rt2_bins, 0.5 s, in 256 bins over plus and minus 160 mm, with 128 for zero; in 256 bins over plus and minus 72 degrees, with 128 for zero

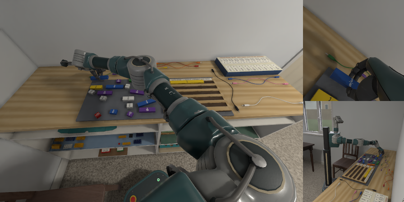R 779 -54 62, 4 -2 -100, 88 -46 5, 21, tips 15 30 124, 24 66 125, 6 66 125, -9 41 58, -21 40 52. Base. Head -32 52. Camera 119 -41 538, 52 -32 -79, -53 -85 0

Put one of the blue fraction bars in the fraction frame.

0 62 59 132 128 128 127 240 127 128 128 128 128 128 128 128 128 128 130 127 128 129 127 128 128 128 128 128
